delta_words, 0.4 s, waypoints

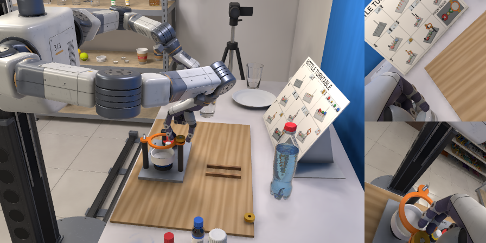R -6 545 944, -2 100 -4, -92 -1 40, 35, tips 15 22 124, 24 72 125, 6 72 125, -10 40 66, -22 39 59. L 24 537 1322, 0 100 0, -96 0 28, 14, tips 15 -26 124, 15 -68 126, 6 -43 74, -9 -40 66, -21 -39 59. Camera 689, 0 46 89, 100 0 0

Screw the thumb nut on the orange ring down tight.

R down 1 near 2 tipnear 1 ccw 5 close 1t500500500i500501500m500500500r500500500l500500500 L near 1 cw 1 close 1t500499500i501501500m500500499r500500499l501500499
